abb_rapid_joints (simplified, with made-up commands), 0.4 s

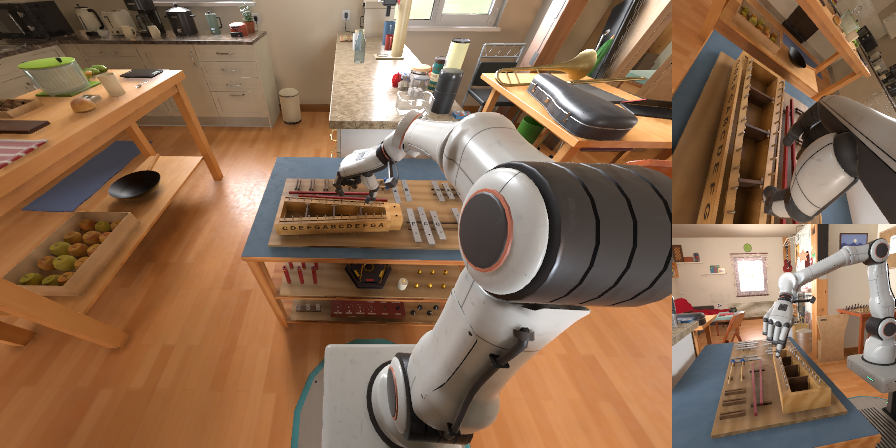R joints 3 5 107 25 61 -112, 600 92 847, 18 -6 -98, 38 92 1, 47, tips 21 21 174, 21 117 178, 9 62 105, -14 57 94, -31 56 84. Torso joints 284. Base. Head 0 48. Camera 20 157 1349, 67 0 -74, 0 -100 0
MoveAbsJ [3.0,4.6,107.2,25.1,61.3,-112.1], v10, fine, tool0;
g_MoveTo 47.0;
Set_thumb [21.4,21.5,174.3];
Set_index [21.4,117.4,177.9];
Set_middle [8.8,62.3,105.3];
Set_ring [-14.0,57.5,94.1];
Set_little [-30.6,55.6,84.4];
Set_torso [283.6];
Set_base [0.0,0.0,0.0];
Set_head [0.1,47.9];

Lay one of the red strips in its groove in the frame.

MoveAbsJ [-1.1,5.7,105.9,20.9,53.1,-92.4], v60, fine, tool0;
g_MoveTo 27.8;
Set_thumb [23.6,33.6,154.9];
Set_index [23.5,97.5,156.3];
Set_middle [8.8,62.6,104.7];
Set_ring [-14.0,57.6,93.8];
Set_little [-30.4,55.6,84.1];
Set_base [-0.1,-0.1,0.0];
Set_head [0.2,48.0];
